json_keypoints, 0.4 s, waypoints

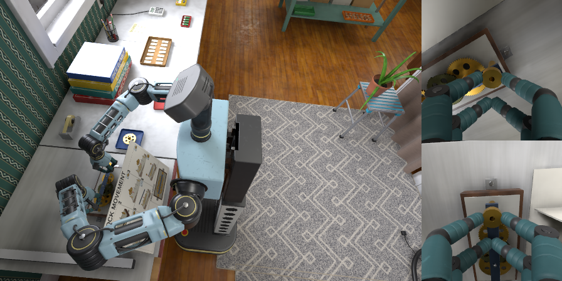R 526 -16 97, 0 0 -100, -100 3 0, 19, tips 18 -17 130, 19 18 131, -19 6 127, -19 -6 127. L 538 160 95, -1 0 -100, 48 88 -1, 19, tips 18 17 131, 19 -17 130, -19 -6 127, -19 6 127. Base. Camera 59 430 1166, -1 -53 -85, -99 -9 7
{"right": {"points": [525.1, -16.0, 217.1, 545.0, -16.8, 97.2, 506.1, -15.6, 97.0], "thumb": [18.5, -16.8, 130.2], "index": [18.6, 18.4, 130.9], "middle": [-18.6, 5.8, 126.7], "ring": [-18.6, -6.2, 126.7]}, "left": {"points": [538.9, 160.5, 215.1, 547.2, 177.0, 95.0, 528.8, 143.2, 95.3], "thumb": [17.8, 17.4, 130.5], "index": [18.6, -17.3, 130.5], "middle": [-18.6, -5.9, 127.0], "ring": [-18.6, 6.0, 127.0]}, "base": [0.0, 0.0, 0.000]}

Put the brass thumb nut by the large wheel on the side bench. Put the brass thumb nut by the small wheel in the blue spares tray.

{"right": {"points": [507.9, -26.8, 217.9, 514.2, -16.0, 98.0, 503.4, -37.5, 97.9], "thumb": [18.5, -5.2, 125.9], "index": [18.6, -2.2, 122.7], "middle": [-18.6, -0.9, 123.6], "ring": [-18.6, 0.5, 123.7]}, "left": {"points": [537.2, 182.6, 215.7, 529.4, 191.5, 95.7, 543.7, 172.4, 95.7], "thumb": [18.1, 3.6, 125.7], "index": [18.6, 1.2, 123.0], "middle": [-18.6, 1.4, 123.6], "ring": [-18.6, -1.3, 123.6]}, "base": [0.1, 0.0, 0.000]}
